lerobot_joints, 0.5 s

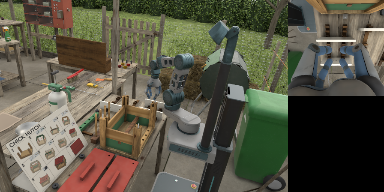R joints 29 8 -17 136 0 62 8, 386 -217 190, 0 0 -100, 71 -71 0, 40, tips 0 -29 157, 29 0 157, 0 29 157, -30 0 157. Torso joints 584. Base. Camera 4 1245 950, 26 -85 -45, -94 -33 8
{"j1.pos": 29.5, "j2.pos": 7.5, "j3.pos": -17.0, "j4.pos": 135.5, "j5.pos": -0.3, "j6.pos": 61.5, "j7.pos": 8.3, "grip.pos": 25, "thumb_x.pos": 0.0, "thumb_y.pos": -29.5, "thumb_z.pos": 157.4, "index_x.pos": 29.5, "index_y.pos": 0.0, "index_z.pos": 157.1, "middle_x.pos": 0.0, "middle_y.pos": 29.1, "middle_z.pos": 157.0, "ring_x.pos": -29.6, "ring_y.pos": 0.0, "ring_z.pos": 157.3, "t1.pos": 583.6, "forward.pos": 0.0, "left.pos": 0.0, "turn_left.pos": 0.0}

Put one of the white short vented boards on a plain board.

{"j1.pos": 28.4, "j2.pos": 7.4, "j3.pos": -14.9, "j4.pos": 139.8, "j5.pos": 0.0, "j6.pos": 55.1, "j7.pos": 9.1, "grip.pos": 25, "thumb_x.pos": 0.0, "thumb_y.pos": -29.4, "thumb_z.pos": 157.5, "index_x.pos": 30.1, "index_y.pos": 0.0, "index_z.pos": 156.9, "middle_x.pos": 0.0, "middle_y.pos": 29.3, "middle_z.pos": 156.9, "ring_x.pos": -30.3, "ring_y.pos": 0.0, "ring_z.pos": 157.1, "t1.pos": 583.6, "forward.pos": 0.1, "left.pos": 0.0, "turn_left.pos": 0.0}
